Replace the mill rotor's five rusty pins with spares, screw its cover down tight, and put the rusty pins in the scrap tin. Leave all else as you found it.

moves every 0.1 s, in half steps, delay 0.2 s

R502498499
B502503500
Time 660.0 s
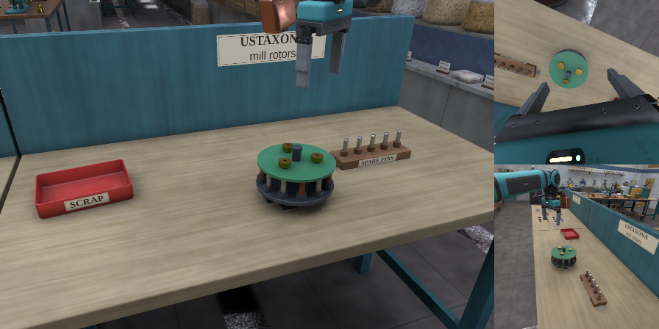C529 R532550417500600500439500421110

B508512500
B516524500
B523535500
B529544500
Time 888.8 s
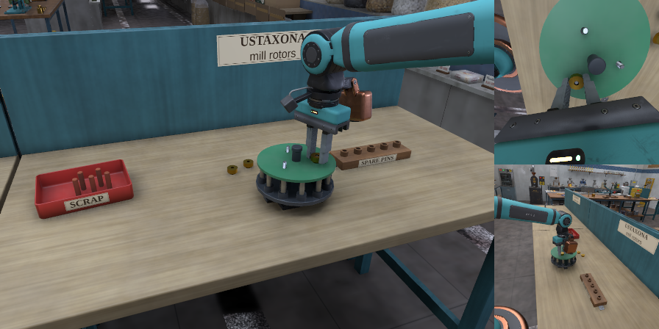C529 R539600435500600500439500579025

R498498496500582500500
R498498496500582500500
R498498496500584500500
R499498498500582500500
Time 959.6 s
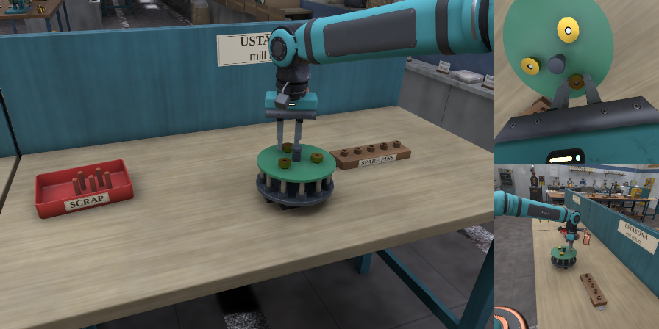C529 R524600448500600500400500510026

R499498498500582500500
R499498498500582500500
R499498498500582500500
R499498498500582500500
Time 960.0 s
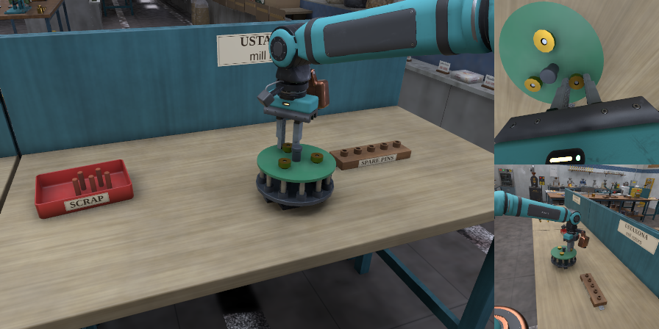C529 R524600448500600500418500557026

R499498498502582499500
R499498498502582499500
R499498498500584500500
R499498498500584500500
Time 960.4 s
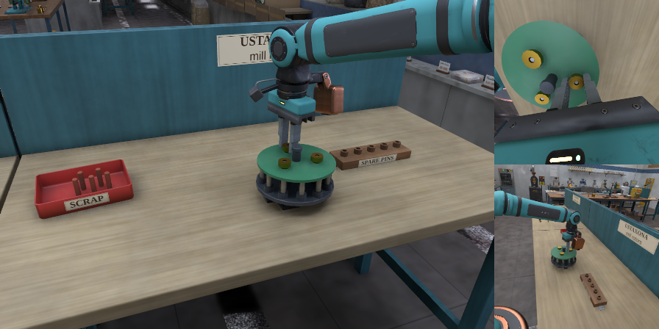C529 R524600448500600500450500587026

R502498499500582500500
R501498497500582500500
R502498499500582500500
R501498497500570500500
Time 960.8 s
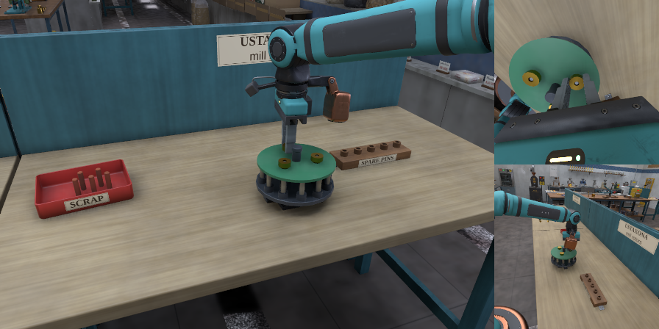C529 R524600448500600500491500600025

R501498497500492500500
hold
R501498497500464500500
hold
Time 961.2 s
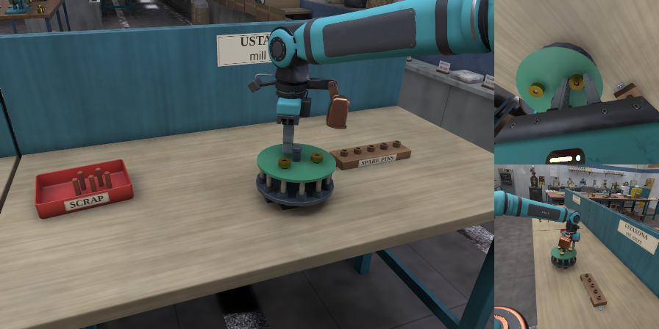C529 R524600448500600500514500599026

hold
R501498497500514500500
R501498497500532500500
R501498497500544500500
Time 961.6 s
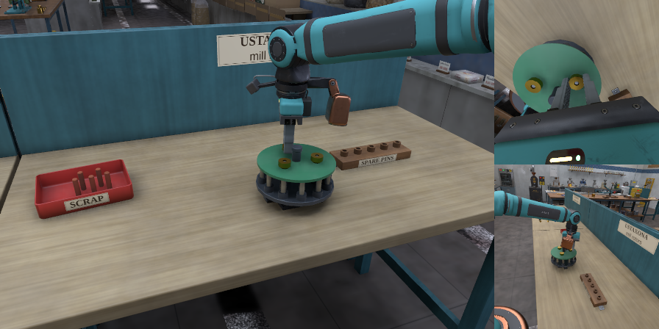C529 R524600448501600500505500600025

R501498497500548500500
R501498497500536500500
hold
hold
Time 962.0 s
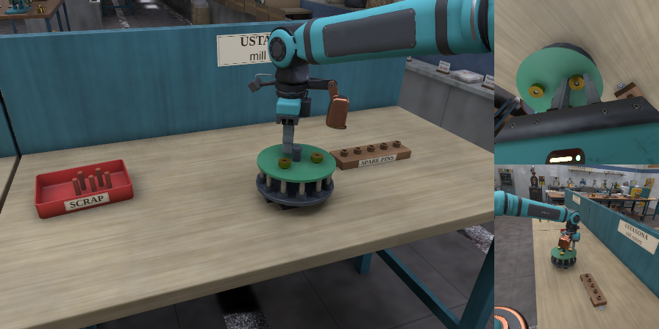C529 R524600448501600500523500597026

hold
hold
R501498497500504500510
hold
hold
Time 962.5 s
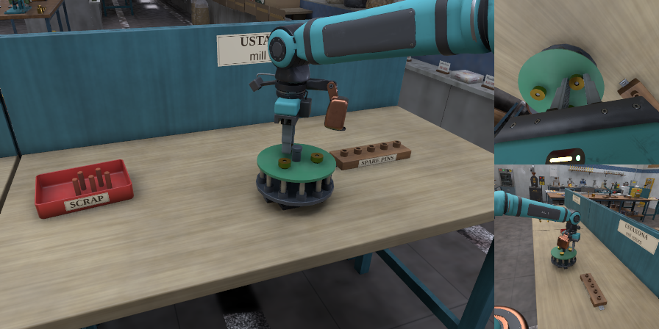C529 R524600448501600500528500596026

hold
R502492499
R502472499
R503444496
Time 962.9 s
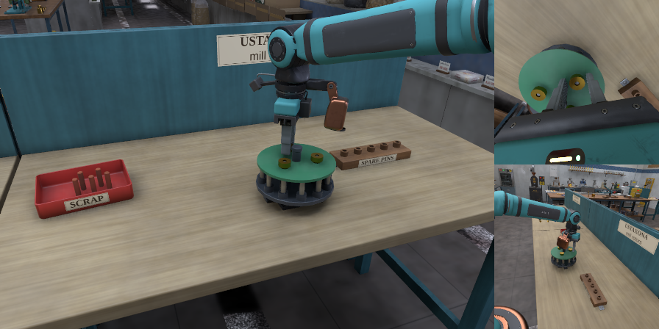C529 R524600448501600500529500596036

R508408489
R514378479501500502540
R527364464500500500540
R536366452500500500540
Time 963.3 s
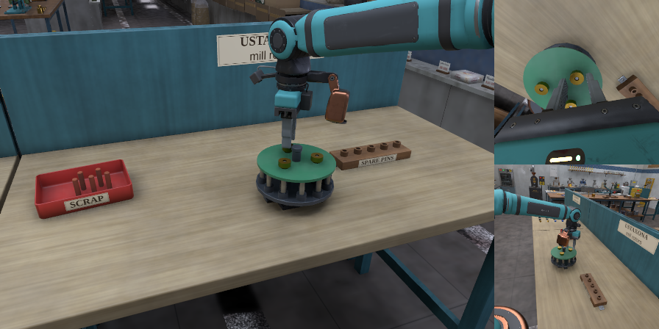C529 R524594448501600500530500596036

R539386449500500500520
R536412452
R524446468
R513472482
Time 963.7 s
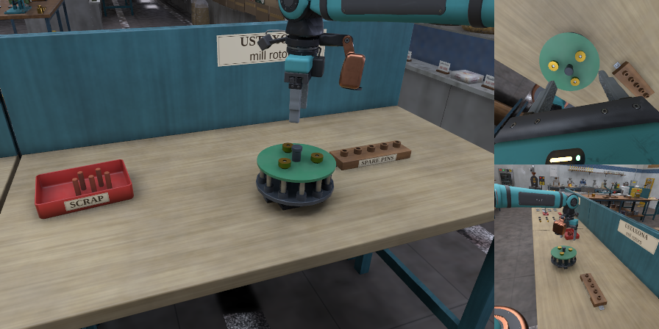C529 R528574442500600500530500595080

hold
hold
hold
hold
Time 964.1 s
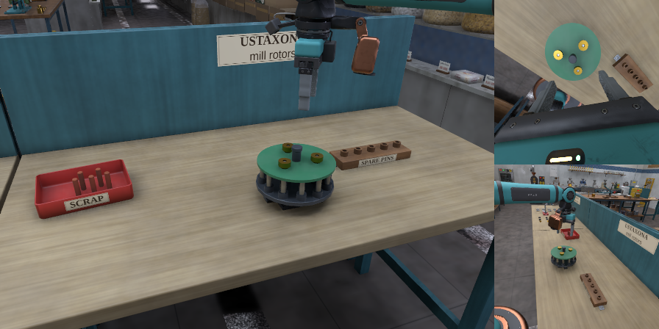C529 R531568438500600500530500595080

hold
hold
hold
hold
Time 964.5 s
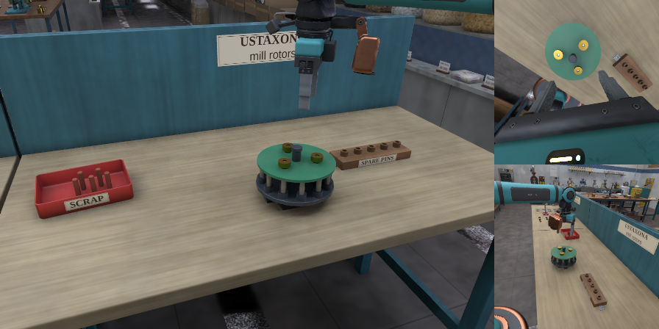C529 R531567438500600500530500596080

hold
hold
hold
hold
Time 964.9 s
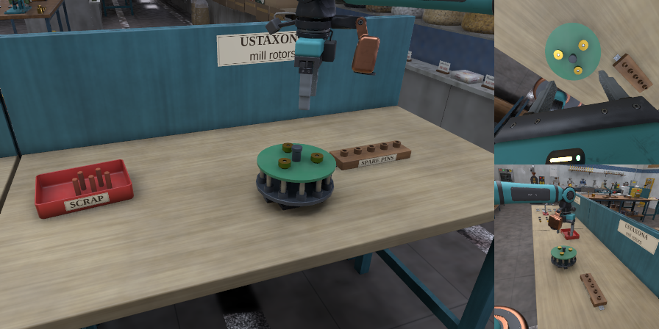C529 R531567438500600500530500596080

done
